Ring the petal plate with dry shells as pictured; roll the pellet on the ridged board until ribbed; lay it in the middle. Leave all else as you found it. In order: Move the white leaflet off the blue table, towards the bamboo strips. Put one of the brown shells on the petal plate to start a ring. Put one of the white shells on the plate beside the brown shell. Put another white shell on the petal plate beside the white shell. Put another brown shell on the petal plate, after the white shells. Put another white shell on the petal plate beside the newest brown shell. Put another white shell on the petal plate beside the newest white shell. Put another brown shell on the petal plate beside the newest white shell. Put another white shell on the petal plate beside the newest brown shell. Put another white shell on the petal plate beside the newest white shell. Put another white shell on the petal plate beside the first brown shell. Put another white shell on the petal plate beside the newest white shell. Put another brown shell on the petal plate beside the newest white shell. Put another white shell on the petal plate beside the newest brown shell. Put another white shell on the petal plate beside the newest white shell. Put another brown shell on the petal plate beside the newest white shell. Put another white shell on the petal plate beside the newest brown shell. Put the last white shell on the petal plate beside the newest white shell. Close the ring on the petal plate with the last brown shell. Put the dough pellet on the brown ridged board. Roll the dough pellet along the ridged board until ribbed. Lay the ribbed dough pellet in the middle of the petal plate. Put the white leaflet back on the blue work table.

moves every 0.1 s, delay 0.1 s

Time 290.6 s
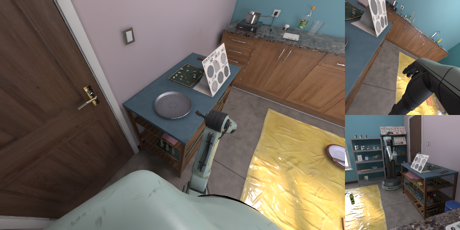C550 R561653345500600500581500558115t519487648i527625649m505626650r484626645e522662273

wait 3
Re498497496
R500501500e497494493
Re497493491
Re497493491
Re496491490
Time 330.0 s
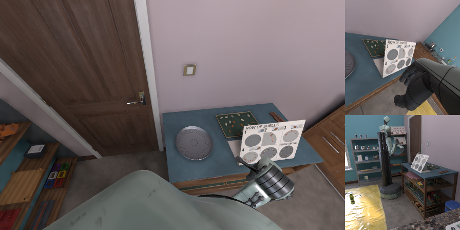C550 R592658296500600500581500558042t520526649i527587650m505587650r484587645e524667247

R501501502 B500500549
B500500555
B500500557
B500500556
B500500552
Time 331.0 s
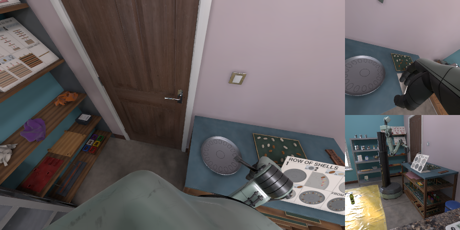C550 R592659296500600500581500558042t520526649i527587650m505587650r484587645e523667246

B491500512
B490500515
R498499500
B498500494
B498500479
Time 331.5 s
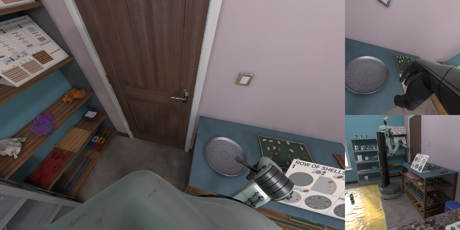C550 R592658296500600500581500558042t520526649i527587650m505587650r484587645e524667247

R503501500 B496500465
B495500454
B495500447
R499499499 B494500446
B494500450
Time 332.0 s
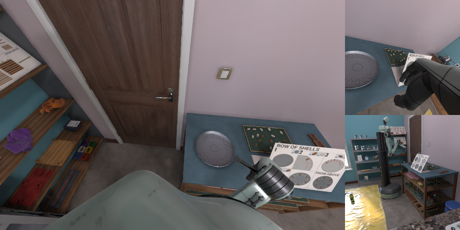C550 R592659296500600500581500558042t520526649i527587650m505587650r484587645e523667247

B495500457
B497500467
B498500481
hold
R499500502
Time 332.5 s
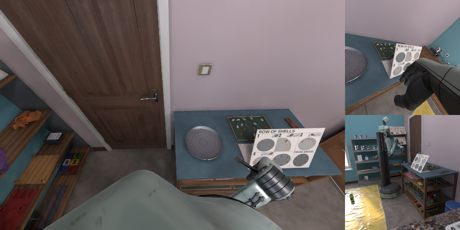C550 R592659296500600500581500558042t520526649i527587650m505587650r484587645e523667247

hold
R500500500
hold
hold
hold
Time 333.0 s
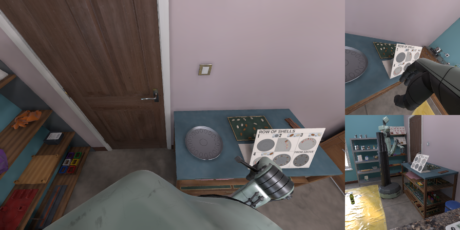C550 R592659296500600500581500558042t520526649i527587650m505587650r484587645e523667247

hold
B503500497
B511500486
B520500473
B525499467
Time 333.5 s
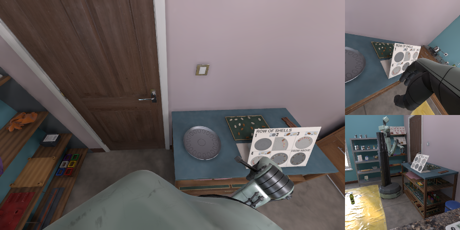C550 R592658296500600500581500558042t520526649i527587650m505587650r484587645e524667247

R504502501 B522499471
B512500486
R496498498 B503500503
B499500518
B499500532
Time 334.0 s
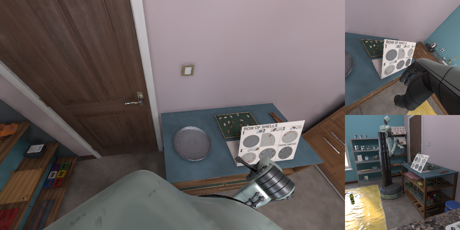C550 R592658296500600500581500558042t520526649i527587650m505587650r484587645e524667247

R501501503 B500500543
B501500550
B501500554
B501500553
B501500548
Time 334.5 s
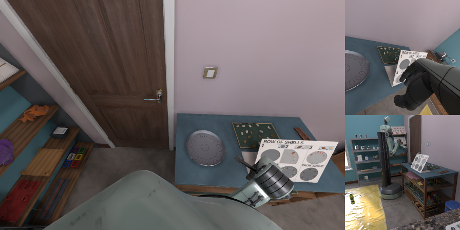C550 R592659296500600500581500558042t520526649i527587650m505587650r484587645e523667247

B500500539
B500500526
R501500499 B500500511
B496500495
B489500480
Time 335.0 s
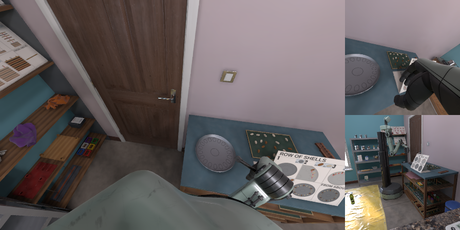C550 R592659296500600500581500558042t520526649i527587650m505587650r484587645e523667246

R499499498 B484500470
R499499497 B483500469
B488500478
B496500488
B501500485
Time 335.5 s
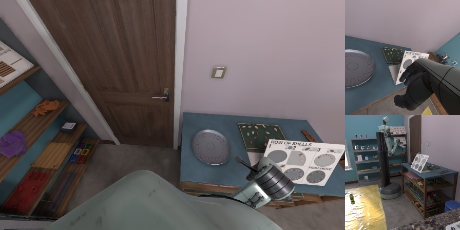C550 R592658296500600500581500558042t520526649i527587650m505587650r484587645e524667248

B501500473
B500500464
B500500465
B500500474
B501500487
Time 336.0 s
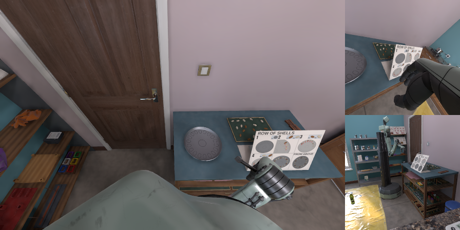C550 R592659296500600500581500558042t520526649i527587650m505587650r484587645e523667247

R500501503 B507500489
B516500479
B522500470
B520500472
B511500483
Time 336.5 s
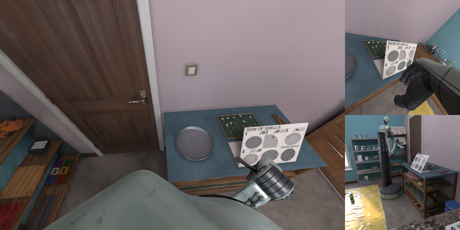C550 R592659296500600500581500558042t520526649i527587650m505587650r484587645e522667246

B503500500
B499500517
B499500531
R500500502 B500500543
B501500551
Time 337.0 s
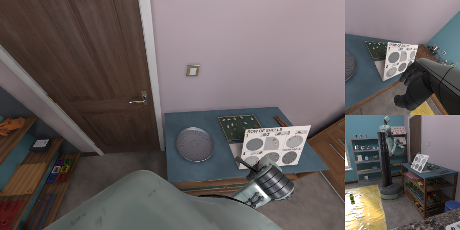C550 R592658296500600500581500558042t520526649i527587650m505587650r484587645e524667247

B500500554
B500500553
B500500548
B500500539
B500500528
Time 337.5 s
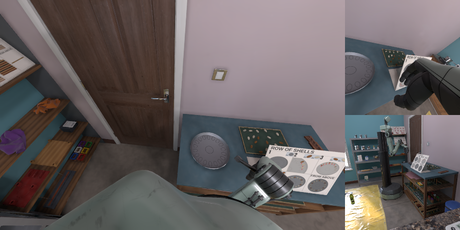C550 R592659296500600500581500558042t520526649i527587650m505587650r484587645e524667246

B500500514
R501500499
hold
hold
hold
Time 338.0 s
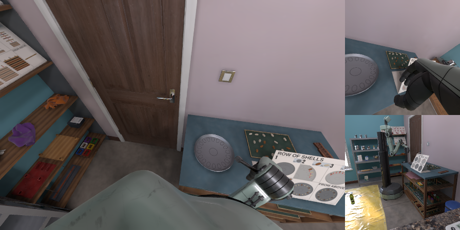C550 R592659296500600500581500558042t520526649i527587650m505587650r484587645e523667247

hold
hold
hold
B499500502
B495500510
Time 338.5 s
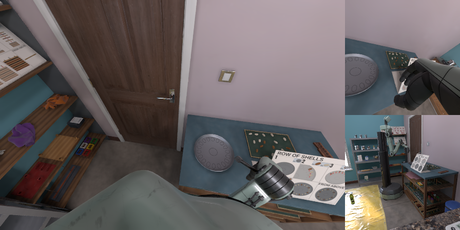C550 R592659296500600500581500558042t520526649i527587650m505587650r484587645e523667247

B490500520
B488500523
B492500514
B497500499
B498500481
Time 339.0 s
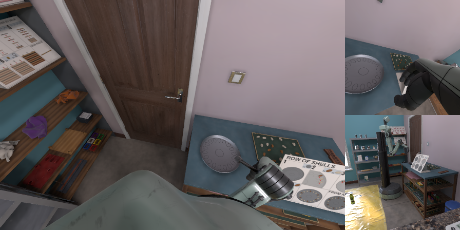C550 R592658296500600500581500558042t520526649i527587650m505587650r484587645e524667247

B496500466
R501500499 B494500457
R498498497 B493500455
B494500460
B496500472
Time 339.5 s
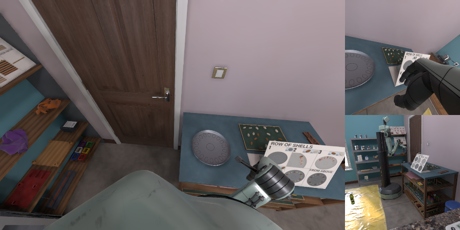C550 R592658296500600500581500558042t520526649i527587650m505587650r484587645e524667247

B498500487
R501501503 B500500489
B501500479
R499500499 B502500470
B502500472
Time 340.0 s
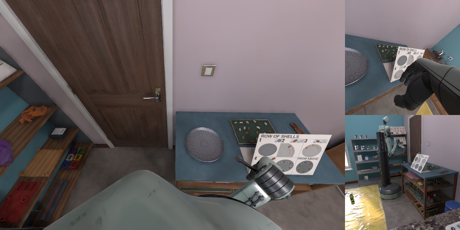C550 R592659296500600500581500558042t520526649i527587650m505587650r484587645e523667246

R501500499 B501500484
R500500501 B504500489
B511500482
B518500472
R504501500 B520499470
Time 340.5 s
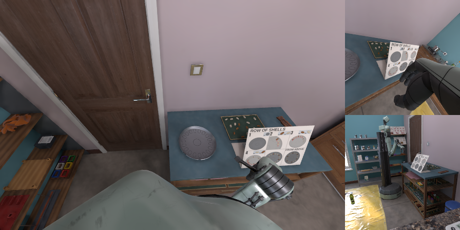C550 R592658296500600500581500558042t520526649i527587650m505587650r484587645e523667246

R504501500 B514500478
R500500500 B506500494
B501500511
B499500526
R498500501 B499500539
